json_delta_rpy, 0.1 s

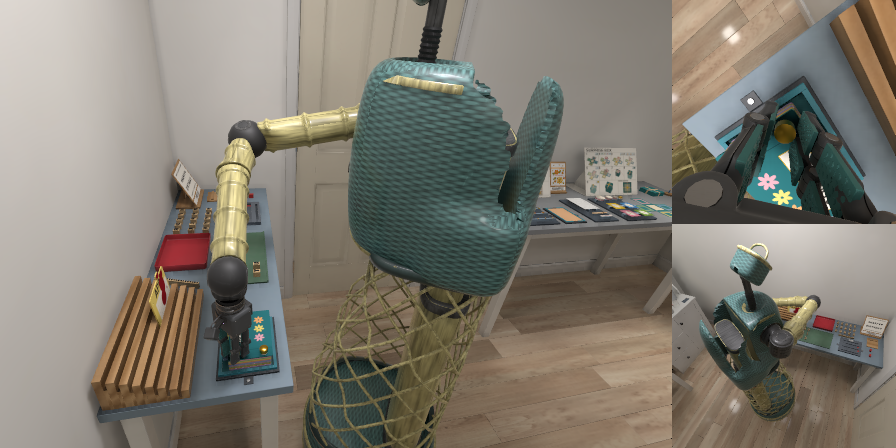R 349 406 877, 0 0 -100, 94 -34 0, 24. Base. Camera -16 912 1596, 23 -84 -50, -95 -30 8

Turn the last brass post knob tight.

{"arm": {"position": {"x": -0.1, "y": -0.6, "z": 0.2}, "rotation": {"roll": 0.0, "pitch": 0.1, "yaw": 1.4}, "grip": 0.00}}
